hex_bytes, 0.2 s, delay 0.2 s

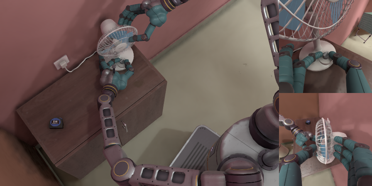R -83 1540 910, -78 57 -26, -37 -7 93, 70, tips 0 -51 232, 37 46 234, 0 47 234, -37 47 235. L -141 1788 843, 20 42 88, 98 -1 -22, 22, tips 0 27 232, 37 -135 228, 0 -23 234, -37 -129 230. Camera 1840, -2 94 34, 100 2 0

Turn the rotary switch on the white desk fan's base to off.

800800800800800800BA78008008008008008008008008008008008007F781380A9A57FA739F6A80080280D8008558278007F780B800800800
